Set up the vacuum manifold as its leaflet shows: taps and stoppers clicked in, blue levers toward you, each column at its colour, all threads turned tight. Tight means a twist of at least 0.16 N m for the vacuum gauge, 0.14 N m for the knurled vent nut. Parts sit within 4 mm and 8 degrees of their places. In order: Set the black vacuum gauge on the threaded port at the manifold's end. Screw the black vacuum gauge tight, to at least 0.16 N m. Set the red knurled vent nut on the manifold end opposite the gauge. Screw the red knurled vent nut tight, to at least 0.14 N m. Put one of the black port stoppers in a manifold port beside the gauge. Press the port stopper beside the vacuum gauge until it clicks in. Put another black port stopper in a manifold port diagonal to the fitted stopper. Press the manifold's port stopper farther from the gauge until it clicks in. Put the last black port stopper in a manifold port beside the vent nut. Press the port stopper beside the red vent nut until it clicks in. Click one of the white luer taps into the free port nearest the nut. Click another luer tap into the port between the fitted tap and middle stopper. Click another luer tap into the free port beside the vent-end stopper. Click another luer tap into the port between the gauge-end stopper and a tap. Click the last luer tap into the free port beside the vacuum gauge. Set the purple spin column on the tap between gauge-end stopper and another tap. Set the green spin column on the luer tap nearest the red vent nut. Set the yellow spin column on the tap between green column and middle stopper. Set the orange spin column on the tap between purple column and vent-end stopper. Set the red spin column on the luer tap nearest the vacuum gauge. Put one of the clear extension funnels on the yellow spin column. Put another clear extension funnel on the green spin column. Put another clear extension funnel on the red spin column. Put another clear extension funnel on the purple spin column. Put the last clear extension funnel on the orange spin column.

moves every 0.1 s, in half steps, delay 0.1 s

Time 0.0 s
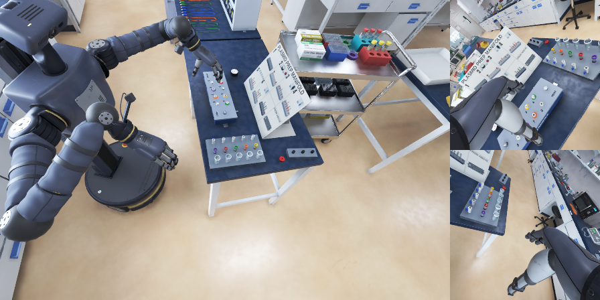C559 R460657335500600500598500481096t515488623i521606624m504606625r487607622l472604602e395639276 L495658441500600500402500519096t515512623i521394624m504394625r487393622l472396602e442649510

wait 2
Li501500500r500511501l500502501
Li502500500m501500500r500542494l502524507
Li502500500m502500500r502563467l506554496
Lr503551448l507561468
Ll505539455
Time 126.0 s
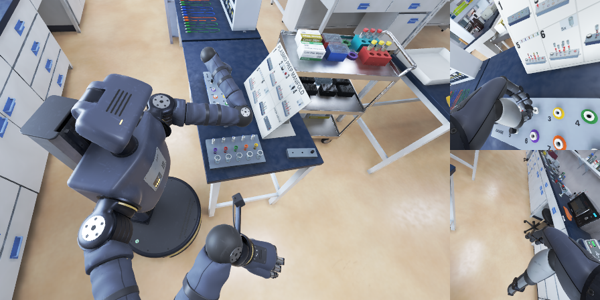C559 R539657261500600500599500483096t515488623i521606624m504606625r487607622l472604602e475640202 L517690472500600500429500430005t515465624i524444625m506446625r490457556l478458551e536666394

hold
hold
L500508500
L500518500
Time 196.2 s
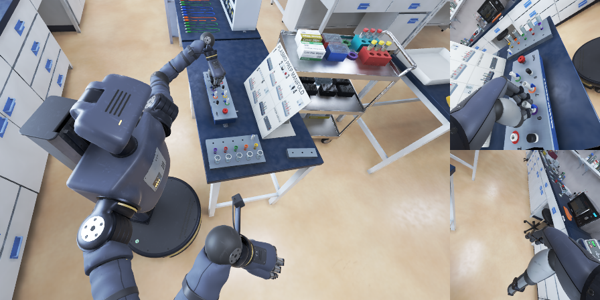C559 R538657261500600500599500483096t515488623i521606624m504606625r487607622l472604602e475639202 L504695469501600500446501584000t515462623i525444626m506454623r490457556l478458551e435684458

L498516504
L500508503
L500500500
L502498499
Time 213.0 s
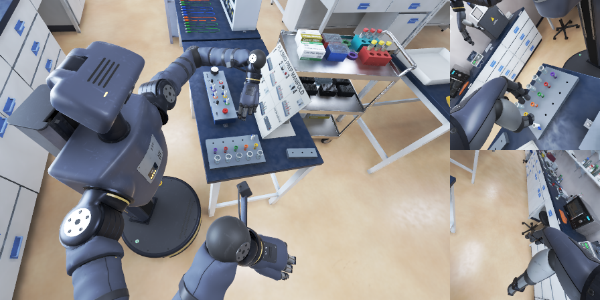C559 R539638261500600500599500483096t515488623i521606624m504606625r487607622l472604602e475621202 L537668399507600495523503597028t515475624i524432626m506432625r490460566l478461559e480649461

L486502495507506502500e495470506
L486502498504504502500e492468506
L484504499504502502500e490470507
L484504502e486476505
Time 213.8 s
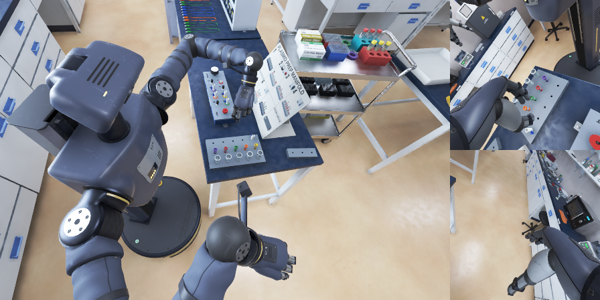C559 R539638262500600500599500483096t515488623i521606624m504606625r487607622l472604602e475620202 L531670399503600501526498597028t515475624i524432626m506432625r490460566l478461559e477637463

L486504505500498503500
L489504506500498503500
L491504505500498503500
L491504502
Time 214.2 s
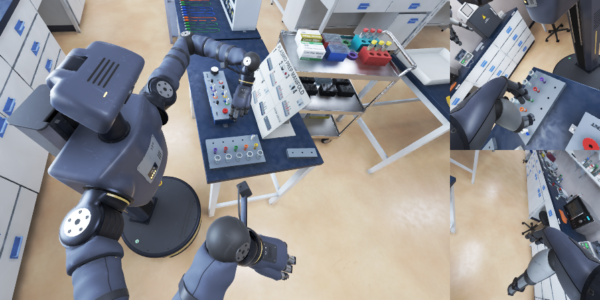C559 R539638262500600500599500483096t515488623i521606624m504606625r487607622l472604602e475621202 L528671400501600501524499597028t515475624i524432626m506432625r490460566l478461559e473634465

L493504500
L494502502498498501500e494500502
L497502502e497504502
hold
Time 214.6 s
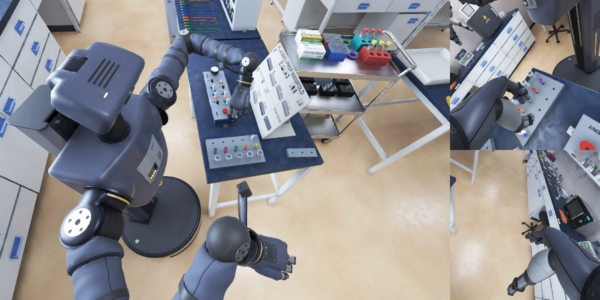C559 R539638261500600500599500483096t515488623i521606624m504606625r487607622l472604602e475621202 L527672400500600500523500597028t515475624i524432626m506432625r490460566l478461559e471634465

hold
hold
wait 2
L507502500500504500500
L518506497500508500500
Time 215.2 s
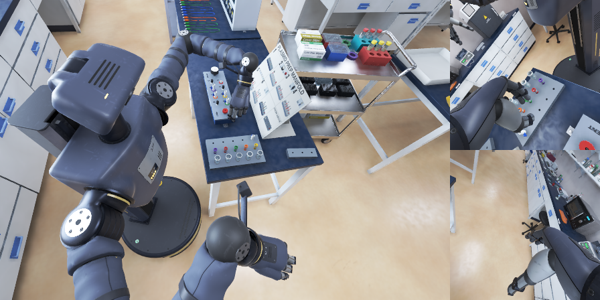C559 R539638262500600500599500483096t515488623i521606624m504606625r487607622l472604602e475621202 L528672400500600500524500597028t515475624i524432626m506432625r490460566l478461559e472635465

L532518493500514500500
L548532491500520500500
L563546487500526500500
R500500500 L572556485500530500500
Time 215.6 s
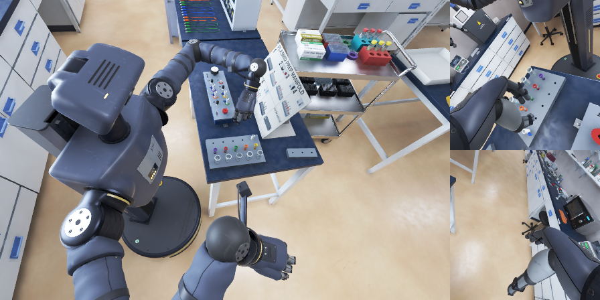C559 R539638262500600500599500483096t515488623i521606624m504606625r487607622l472604602e475621202 L537678398500600499538501593028t515475624i524432626m506432625r490460566l478461559e485645460

L572562485502530499500
L569562485502530499500
L560556486502526499500
L547548489502520499500
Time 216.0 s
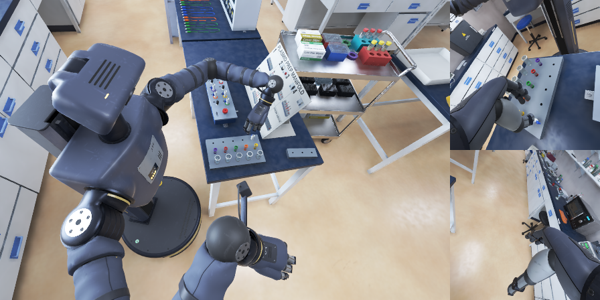C559 R539638262500600500599500483096t515488623i521606624m504606625r487607622l472604602e475621202 L550690396499600499555501583028t515475624i524432626m506432625r490460566l478461559e498655451

L531534494502514499500
L516522498
L506510501499502498500
hold
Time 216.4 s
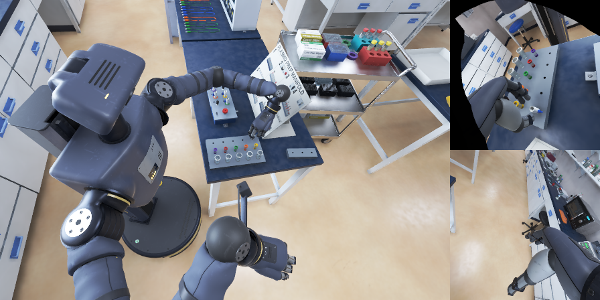C559 R539638261500600500599500483096t515488623i521606624m504606625r487607622l472604602e475621202 L557697394500600500562500578028t515475624i524432626m506432625r490460566l478461559e506660444

hold
hold
L500512500t500496500i500506500m500505500
L498526501
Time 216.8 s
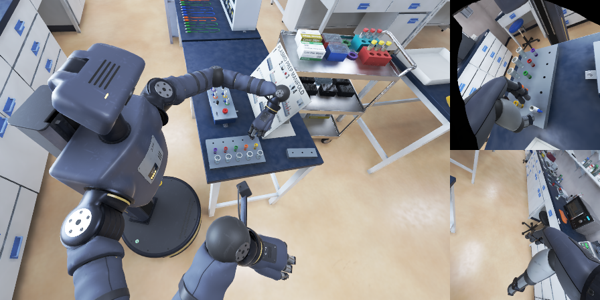C559 R539638261500600500599500483096t515488623i521606624m504606625r487607622l472604602e475621202 L557698395500600500562500578026t515474624i524433626m506433626r490460566l478461559e505660445

L497530500t500496500i500506500m500505500
L498524501t500496500i500506500m500506500
L500514500i500506500m500505500
L500506500t500496500i500507499m500506499
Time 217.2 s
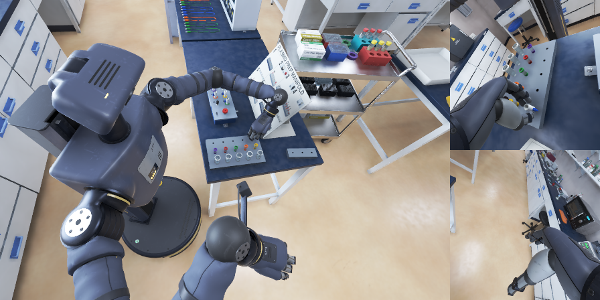C559 R539638262500600500599500483096t515488623i521606624m504606625r487607622l472604602e475621202 L556703395500600500562500579013t515469624i524441626m506440626r490460566l478461559e505662445

Lt500496500i500507499m500506499
Lt500496500i500506500m500505500
Lt500501500i500505500m500499500
Lt501495498i499501499m500501499
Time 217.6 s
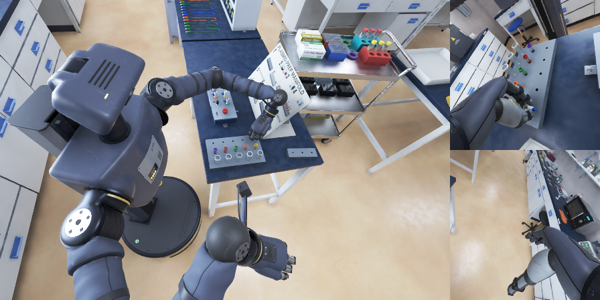C559 R538638261500600500599500483096t515488623i521606624m504606625r487607622l472604602e475621202 L556703395500600500562500578007t515467625i524447626m506444626r490460566l478461559e505662445

Lt501489496i498502497m500504497r500500497l500500498
Lt501489497i498502498l501500497
Lt501492498i499504498r500500497
L500490500i499505498r500500497l501499497
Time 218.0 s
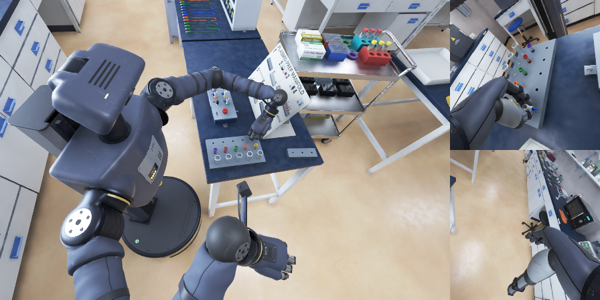C559 R539638262500600500599500483096t515488623i521606624m504606625r487607622l472604602e475621202 L556703395500600500562500578005t515465624i523446625m507444625r490460563l479461557e505662445

L498478501t500493498i499506498r500500497e501486504
L491462515500494500500t500492498r500500497l500500498
L484454532501484502500i499505499r500500497l500500498
L474452558500470500500
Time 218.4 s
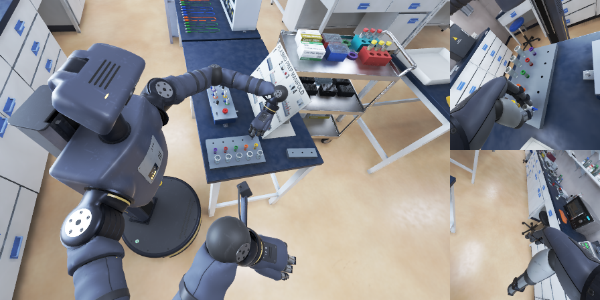C559 R539638261500600500599500483096t515488623i521606624m504606625r487607622l472604602e475621202 L555697397500600500559500580005t515465624i524447625m507444625r490460560l479460554e504659446

L465458580500460500500m499505498r500499498l500499498
L458464590500456500500
L458468590500454500500
L458472590500454500500i499504498r499499499l500499499
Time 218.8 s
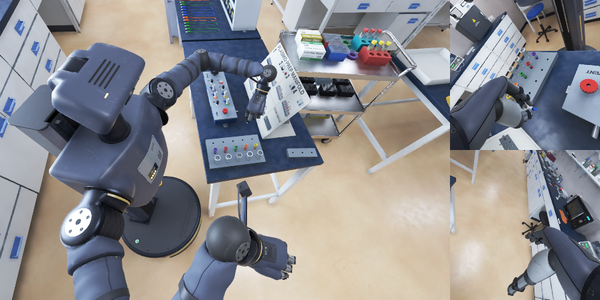C559 R539638262500600500599500483096t515488623i521606624m504606625r487607622l472604602e475621202 L547689414500600500534500594005t515465624i524447625m506444625r491459558l479459552e489650458

L460474592500454500500
L458478593500454500500
L456480594500454500500t500491497r500499499e412412507
L456482594500454500500
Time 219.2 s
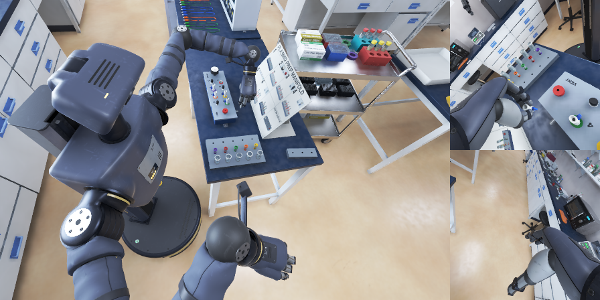C559 R539638262500600500599500483096t515488623i521606624m504606625r487607622l472604602e475621202 L538684433500600500499500600004t515465624i524447625m506444625r490459557l478458551e467630465

L459484595500452500500r500498499
L459488595500452500500t499491497i499505498
L456490594500452500500
L456492594500452500500t500490497
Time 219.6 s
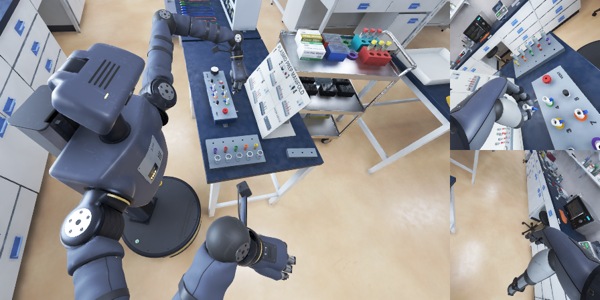C559 R539638262500600500599500483096t515488623i521606624m504606625r487607622l472604602e475621202 L528680456500600500460500592004t514465624i524447625m506444625r490457556l478458551e448614463

L456496594501454502500m500505498e445494492
L458502596501454502500e448518498
L460510592500454500500t500489496i498505498m500506497e453526498
L464522578500460500500e464528500
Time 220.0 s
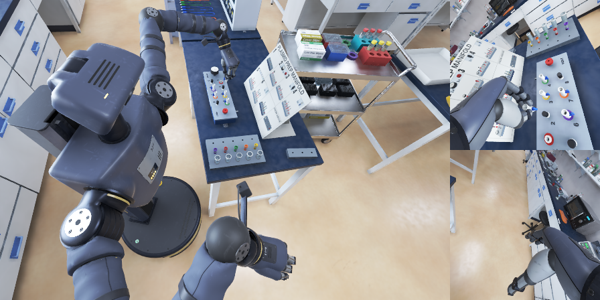C559 R538638262500600500599500483096t515488623i521606624m504606625r487607622l472604602e475621202 L519681476500600499431501572004t514465624i524447625m506444625r490457556l478458551e437615462

L472528559501470502500t501488496i498506498m500507497
L484526535501482502500
L494522515
L498514504502498499500
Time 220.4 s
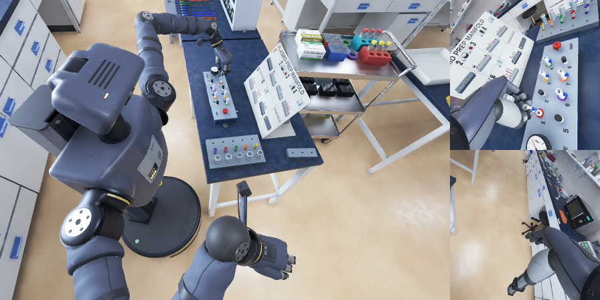C559 R539638262500600500599500483096t515488623i521606624m504606625r487607622l472604602e475621202 L514686485500600499421500561004t514464624i523447625m507444625r490457556l478458551e434618462

hold
hold
hold
L500512497500524500500
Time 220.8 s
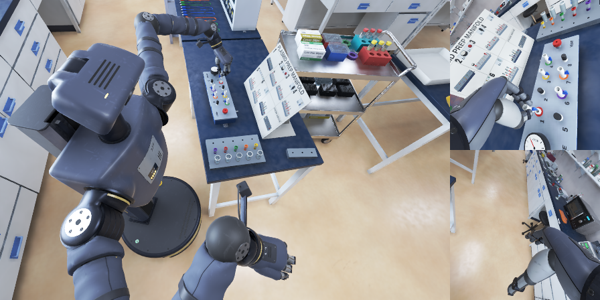C559 R538638262500600500599500483096t515488623i521606624m504606625r487607622l472604602e475621202 L514687485500600500420500561004t514464624i523447625m507444625r490457556l478458551e433619462

L499522496500542500500
L500524497500532500500
L500518500
L499514498
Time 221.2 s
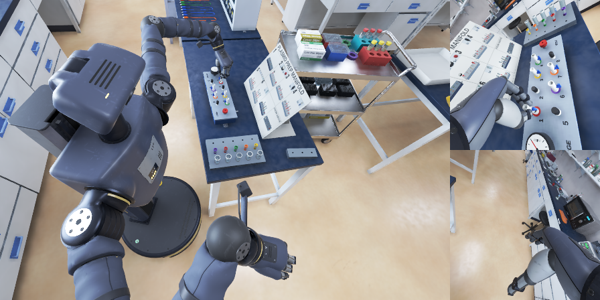C559 R539638262500600500599500483096t515488623i521606624m504606625r487607622l472604602e475621202 L514691485501600500435500576004t514464624i523447625m507444625r490457556l478458551e438622464

L499510498
L498508501
L500508503
hold
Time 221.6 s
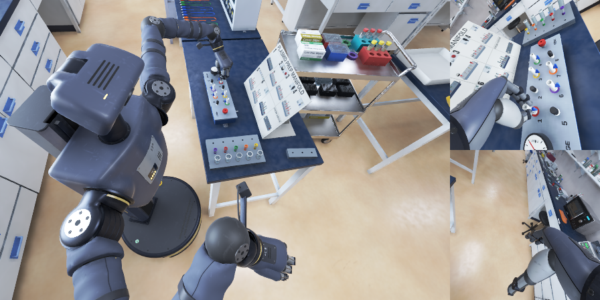C559 R538638261500600500599500483096t515488623i521606624m504606625r487607622l472604602e475621202 L514692484501600500435501576004t514464624i523447625m507444625r490457556l478458551e438623464

hold
L498512504t501486495i499507497m499508496
L496518505t501482493i498509496m499510495
L496522505t502481493m499511495
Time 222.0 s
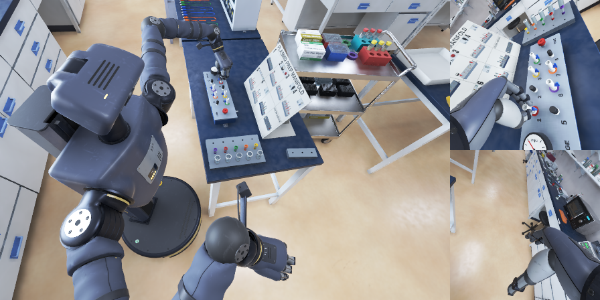C559 R538638261500600500599500483096t515488623i521606624m504606625r487607622l472604602e475621202 L514693485501600500435501576003t514464623i524448625m506444625r490457556l478458551e439623464

L496528505500500503500
L496528505
Lt503480493m500510496
L496518505
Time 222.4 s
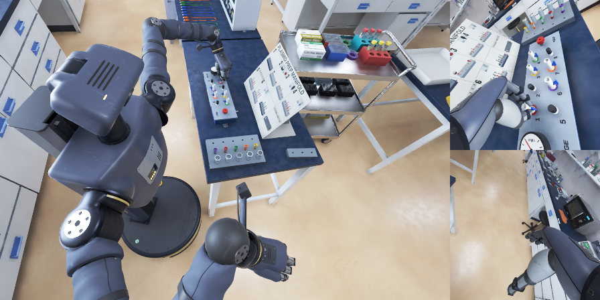C559 R538638261500600500599500483096t515488623i521606624m504606625r487607622l472604602e475621202 L514695485501600500435501576003t514463623i523447625m506444625r490457556l478458551e439624464

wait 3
L498510501
L500502500
L502500499
hold
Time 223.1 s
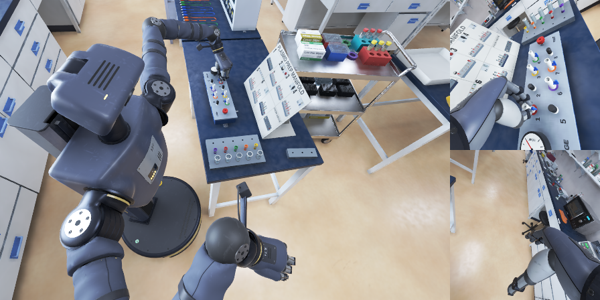C559 R538638261500600500599500483096t515488623i521606624m504606625r487607622l472604602e475621202 L514695485501600500435501576003t514463623i524447625m507444625r490457556l478458551e439624464

hold
L500500500t502485495i498507497m499508496
L500498500t501495498i499502499m500503498
Lt500501500i500499500m500499500
L500496500t500502500i500498500m500498500
L500488500t500503500i500497500m500497500
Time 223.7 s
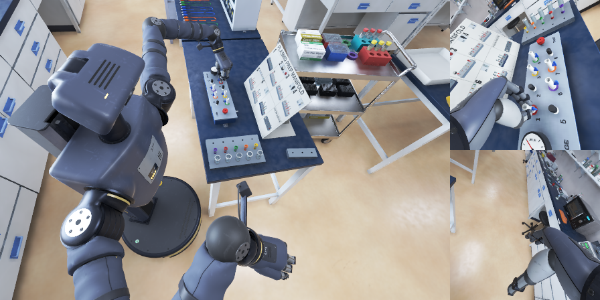C559 R539638262500600500599500483096t515488623i521606624m504606625r487607622l472604602e475621202 L514694485500600500435500576005t514465624i524446625m507443625r490457556l478458551e439624464

L498476494500504500500t500504500i500496500m500496500
L498464471500518500500t501510500i501486500m500489500r500502503l501502502
L497456444500536500500i500488500r500503504l501503503
L496462417500554500500t501505500r500501505l500502505e500486497
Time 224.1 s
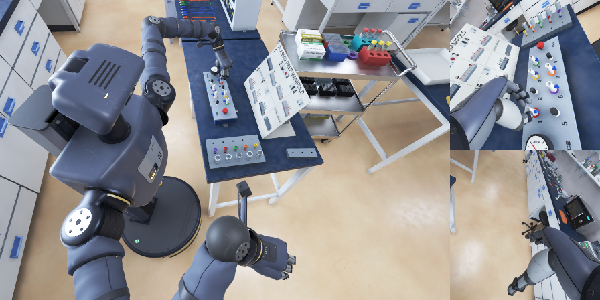C559 R538638262500600500599500483096t515488623i521606624m504606625r487607622l472604602e475621202 L514690482500600500439500579017t514470624i524440625m507438625r490457557l478459552e438622464

L495474398500566500500m500498500r500501503
L496486390500572500500l500500503
L496492387498572501500r500500502
L496496387498572501500r500500502l501500502
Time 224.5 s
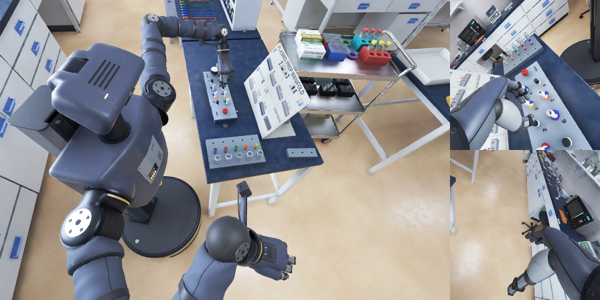C559 R538638261500600500599500483096t515488623i521606624m504606625r487607622l472604602e475621202 L513683459500600501487499599029t515475624i524431625m506431625r490460562l478461557e441621464

L494498388498574501500r500500502
L494502388498574501500r500500502l501500502
L496504387500572500500r500500502
L496506387500572500500r500500502l500500501
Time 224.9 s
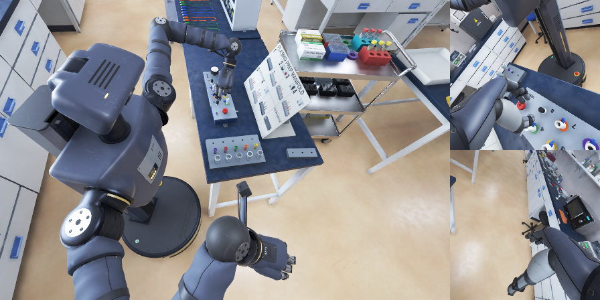C559 R538638262500600500599500483096t515488623i521606624m504606625r487607622l472604602e475621202 L512683435500600500541500591029t515475624i524431625m506431625r490460564l479461559e452626466

L494508388498572501500
L494510388498572501500
L494512388498572501500
L494514388498572501500
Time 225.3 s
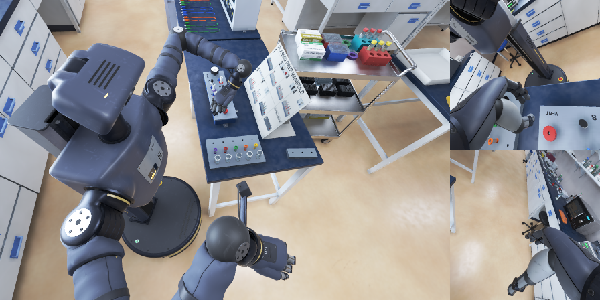C559 R538638262500600500599500483096t515488623i521606624m504606625r487607622l472604602e475621202 L512685414500600501578500563029t515475624i524431625m506431625r490460566l479461560e467633466

L494518388498572501500
L494522388500572500500e638566427
L494524391500568500500e631550411
L495526402498562501500e613530408
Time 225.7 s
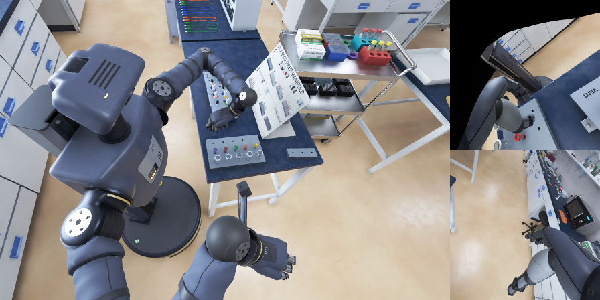C559 R539638262500600500599500483096t515488623i521606624m504606625r487607622l472604602e475621202 L511689390500600500599500513029t515475624i524431625m506431625r490460566l479461560e496648455

L496530420498552501500e589510416
L498528448499534498500e554500446
L498522474499516498500e525498473
L498512491e508498491
